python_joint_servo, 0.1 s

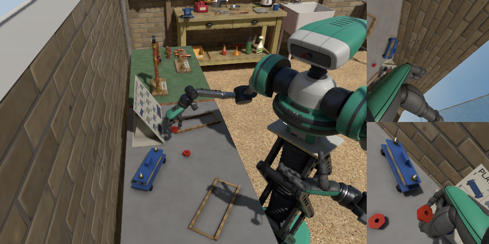R joints -22 36 37 116 40 -73 7, 359 -508 136, 0 0 -100, 95 -32 0, 20, tips 15 22 124, 15 70 125, 7 45 63, -10 43 57, -22 41 52. L joints -9 32 20 123 130 -55 92, 393 210 448, 8 -64 77, -62 57 54, 96, tips 15 12 123, 21 -106 124, 4 -106 125, -13 -107 122, -28 -104 102. Torso joints 384. Base. Camera 1022 481 1028, -48 -66 -58, -80 60 -2
right.servo_j([-0.376, 0.624, 0.639, 2.019, 0.695, -1.274, 0.127])
right.gripper.move(0.020)
right.move_thumb(0.015, 0.022, 0.124)
right.move_index(0.015, 0.070, 0.125)
right.move_middle(0.007, 0.045, 0.063)
right.move_ring(-0.010, 0.043, 0.057)
right.move_little(-0.022, 0.041, 0.052)
left.servo_j([-0.155, 0.563, 0.346, 2.155, 2.273, -0.966, 1.608])
left.gripper.move(0.096)
left.move_thumb(0.015, 0.012, 0.123)
left.move_index(0.021, -0.106, 0.124)
left.move_middle(0.004, -0.106, 0.125)
left.move_ring(-0.013, -0.107, 0.122)
left.move_little(-0.028, -0.104, 0.102)
torso.move(0.384)
base.move(0.000, 0.000, 0.000)

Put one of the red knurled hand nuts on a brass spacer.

right.servo_j([-0.217, 0.700, 0.492, 1.928, 0.648, -1.290, 0.207])
right.gripper.move(0.005)
right.move_thumb(0.016, 0.032, 0.122)
right.move_index(0.017, 0.061, 0.123)
right.move_middle(0.007, 0.046, 0.062)
right.move_ring(-0.011, 0.043, 0.056)
right.move_little(-0.022, 0.042, 0.051)
left.servo_j([-0.154, 0.563, 0.346, 2.154, 2.273, -0.966, 1.608])
